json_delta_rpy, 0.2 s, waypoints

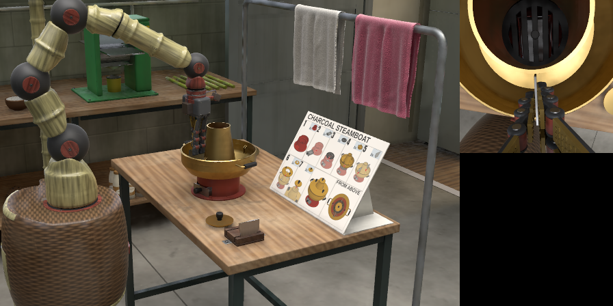R 442 15 951, 0 1 -100, 41 -91 -1, 2. Base. Camera -21 -2004 1620, 26 91 -31, 96 -27 0

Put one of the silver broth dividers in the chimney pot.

{"arm": {"position": {"x": 1.3, "y": 0.3, "z": -7.2}, "rotation": {"roll": 0.1, "pitch": -0.6, "yaw": 0.0}, "grip": 0.00}, "base": {"forward": 0.1, "left": -0.2, "turn_left": 0.0}}
